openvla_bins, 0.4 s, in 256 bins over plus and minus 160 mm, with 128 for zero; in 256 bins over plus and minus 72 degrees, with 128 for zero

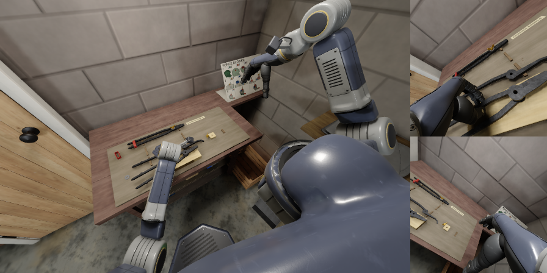R 181 -183 506, 0 64 77, -51 -66 55, 96, tips 15 -12 123, 21 106 124, 4 106 125, -13 107 122, -28 104 102. L -184 110 694, -1 64 77, 62 61 -50, 5, tips 15 -35 124, 24 -55 126, 7 -55 125, -10 -43 56, -22 -42 51. Base. Camera 668, 0 -64 -77

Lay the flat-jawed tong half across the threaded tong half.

128 128 128 128 128 128 255 128 128 128 128 128 128 128 128 128 128 128 128 128 128 128 128 132 133 128 128 128 0 129 129 128 128 128 128 128 128 128 128 128 128 128 128 128 128 128 128
